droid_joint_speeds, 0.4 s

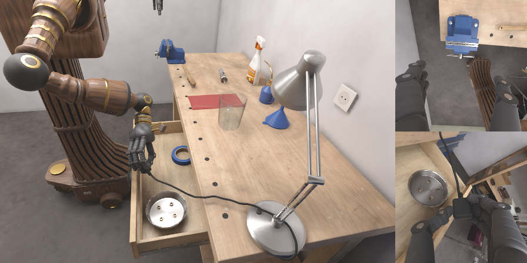R joints -36 71 112 11 -94 157, 301 -676 200, -4 -83 -56, -52 -46 72, 29, tips 0 -22 143, 23 21 146, 0 25 146, -23 19 146. L joints -10 141 121 -47 57 -68, 435 370 482, 0 0 -100, 0 -100 0, 126, tips 0 76 145, 23 -74 147, 0 -74 147, -23 -74 147. Torso joints 821. Camera 344 -1212 776, 19 76 -63, 98 -20 6

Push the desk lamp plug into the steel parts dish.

[0.34, -0.27, -0.59, 0.07, 0.76, -0.16, 0.88, 0.000, 0.000, 0.000, 0.000, 0.000, 0.000, 0.000, 0.000, 0.000, 0.000, 0.000, 0.000, 0.00, -0.01, 0.00, -0.01, 0.00, 0.00, 0.00, 0.000, 0.000, 0.000, 0.000, 0.000, 0.000, 0.000, 0.000, 0.000, 0.000, 0.000, 0.000, 0.000]
